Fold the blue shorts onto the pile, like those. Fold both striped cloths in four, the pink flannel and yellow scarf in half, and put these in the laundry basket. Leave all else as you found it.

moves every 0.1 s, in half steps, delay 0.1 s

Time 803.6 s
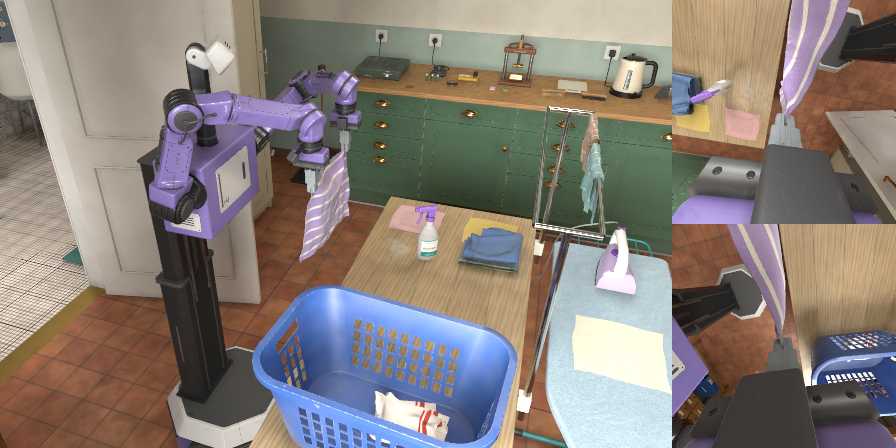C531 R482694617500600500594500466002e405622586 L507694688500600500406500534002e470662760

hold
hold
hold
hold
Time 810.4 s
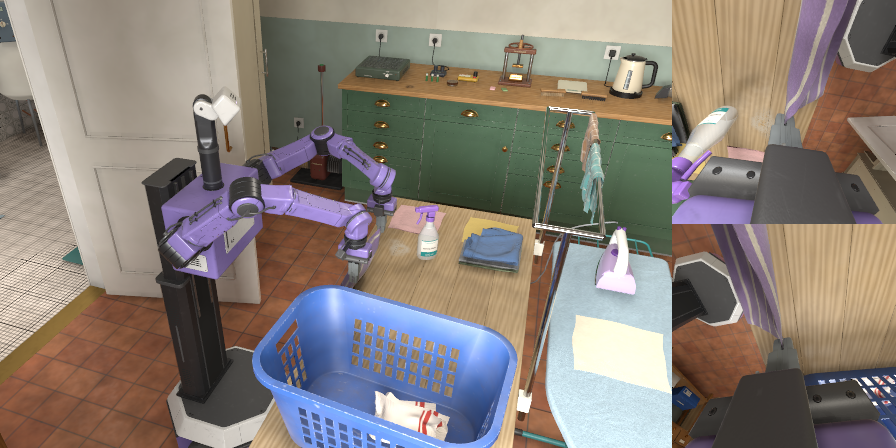C531 R513768604498600495594500466002e439682584 L539768678502600505406500534002e488709742

hold
hold
hold
hold
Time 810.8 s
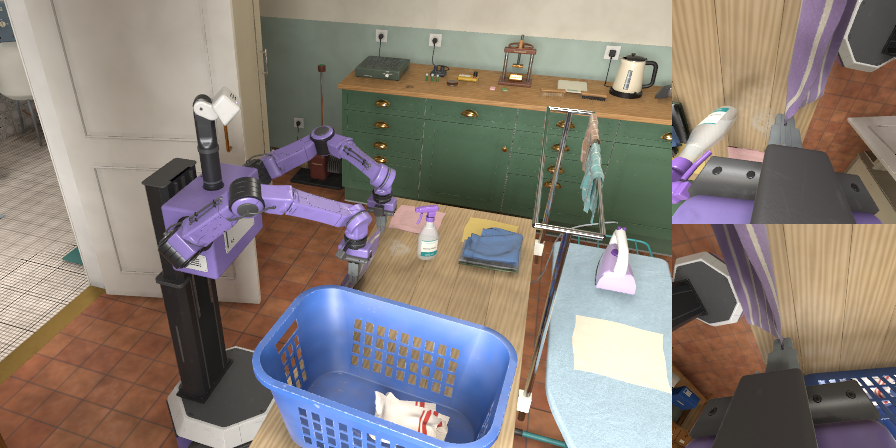C531 R513768604498600495594500466002e439682584 L539768678502600505406500534002e488709742

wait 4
R509500495499500497500 L508500497499500497500
R517500492 L518502495
R522502490498500495500 L523502493498500495500
R524502491498500495500 L524502491498500495500
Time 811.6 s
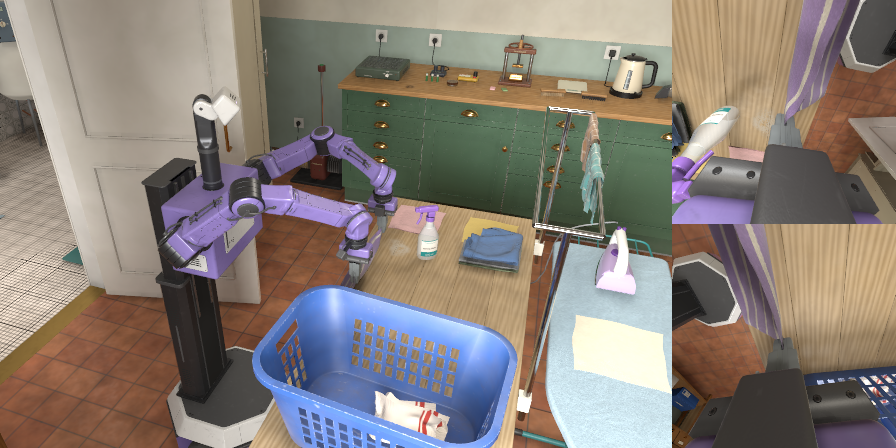C531 R515768603499600495594499466002e440683585 L541768677503600505406501534002e489709741

R524502491498500495500 L524502491499500493500
R521500492498500495500 L521500492498500495500
R514500493 L515500496
R506500496499498497500 L507500499499500497500
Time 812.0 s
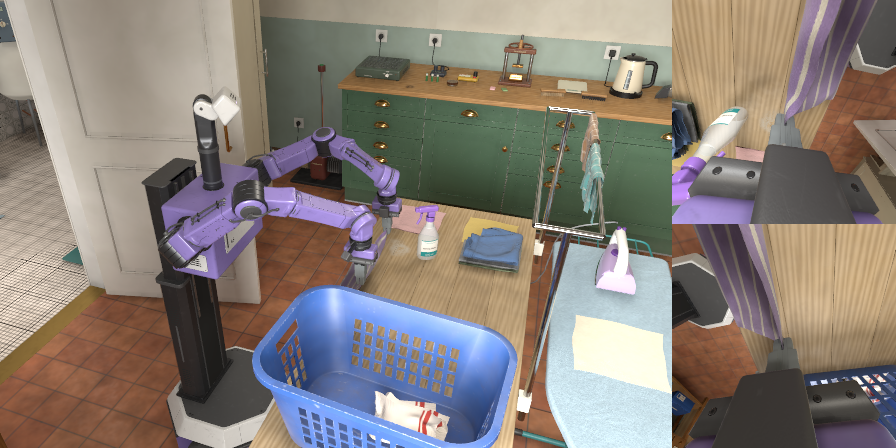C531 R519768602502600494594496466002e442685585 L546769675506600504406505534002e490709739

hold
hold
hold
hold
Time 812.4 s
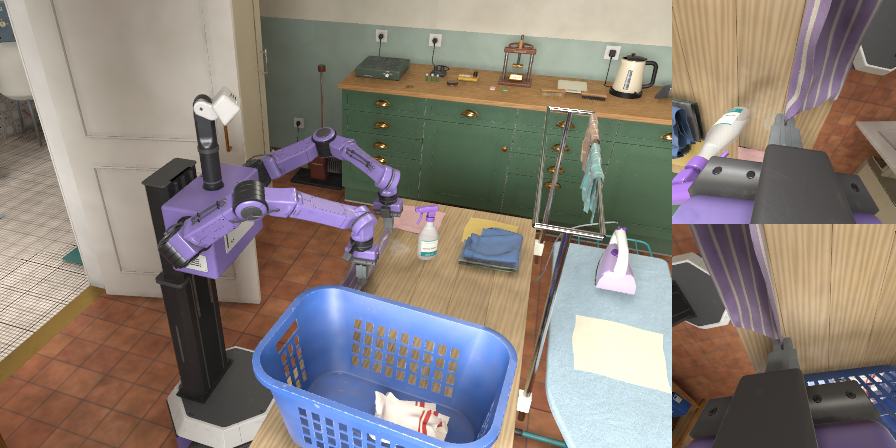C531 R519768602503600493594495466002e441685585 L546769675507600503406505534002e490709739

hold
hold
hold
hold
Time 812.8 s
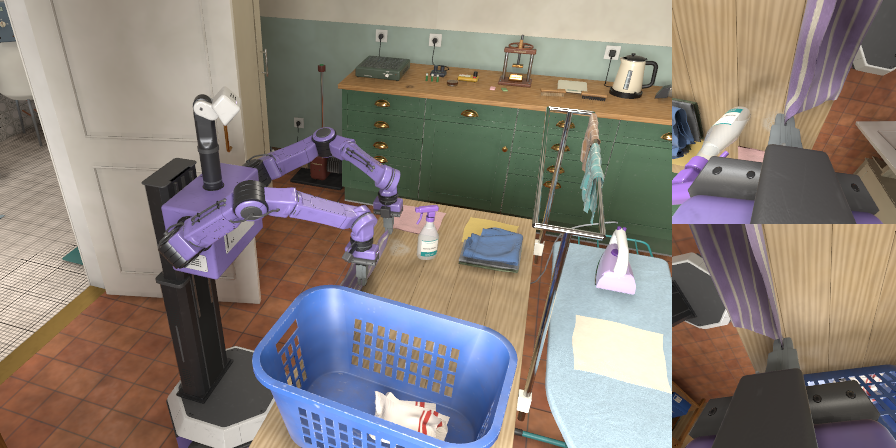C531 R519768602503600494594495466002e441685585 L546769675507600503406505534002e490709739

hold
hold
hold
hold
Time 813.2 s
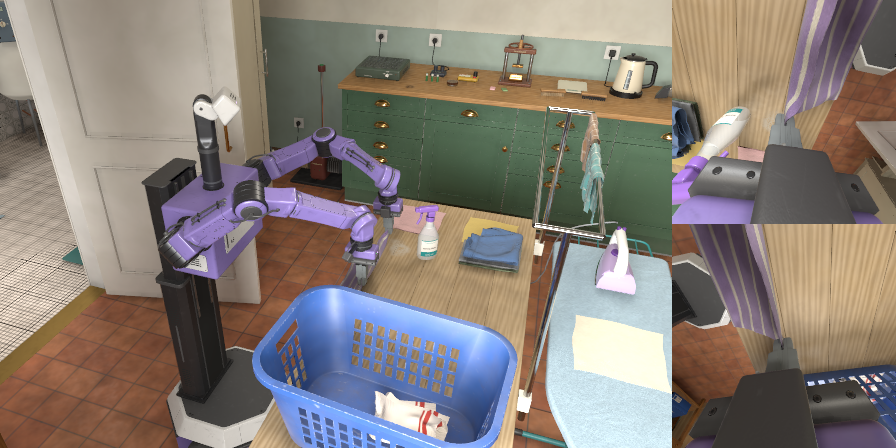C531 R519768602503600494594495466002e441685585 L546769675507600503406505534002e490709739

hold
hold
hold
hold
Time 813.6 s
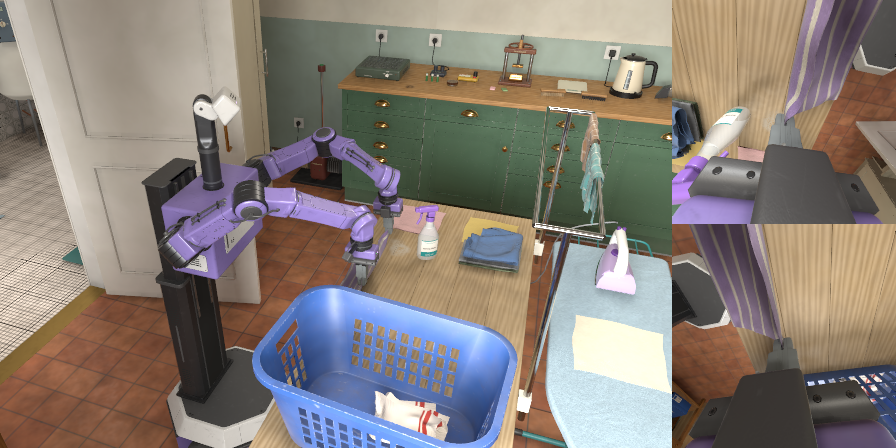C531 R519768602503600494594495466002e441685585 L546769675507600503406505534002e490709739

hold
hold
hold
R508498497499500497500 L508498497499500497500
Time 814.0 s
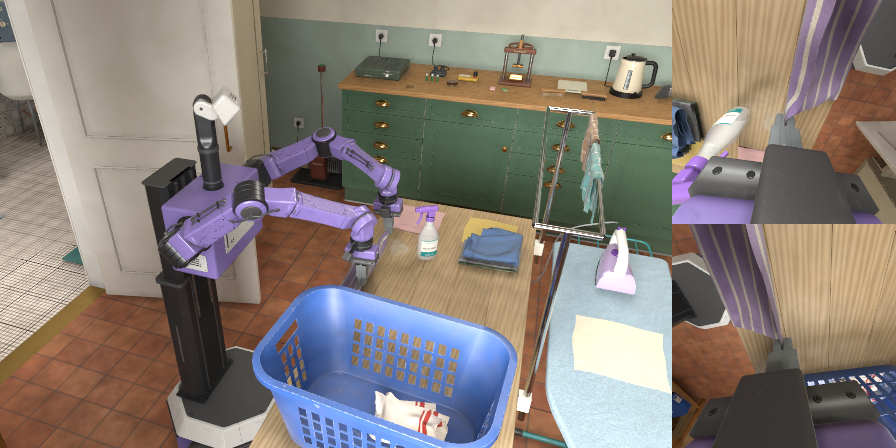C531 R519768602503600494594495466002e441685585 L546769675507600503406505534002e490709739

R519498493499500493500 L517498492498500495500
R524498491497500492500 L524498491497500492500
R524498491496500489500 L525498489498502490500e504510495
R524498491496500489500 L524498491496502489500
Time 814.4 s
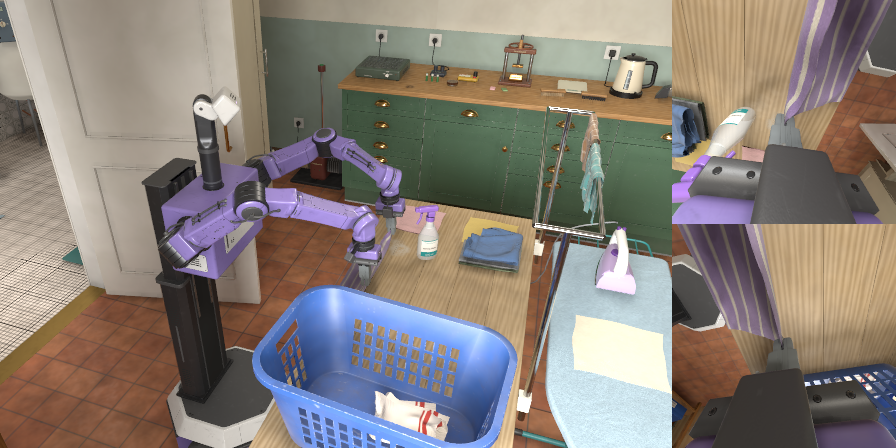C531 R523768600507599492594490466002e442685586 L550769674511599502406510534002e490710738

R522498490498500490500 L521498492495500491500
R516498494498500495500 L515498496
L508498497499500497500
hold
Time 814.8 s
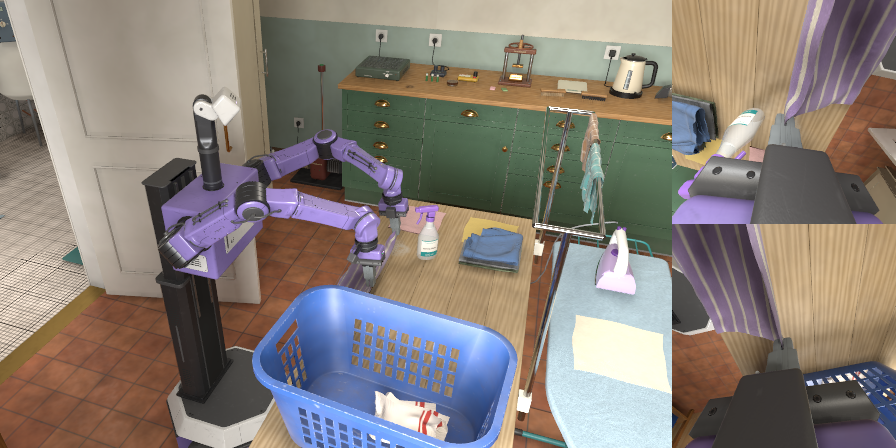C531 R526768599511599491593486467002e443686586 L553768673515599500407514534002e491711737

hold
hold
L498500499
hold
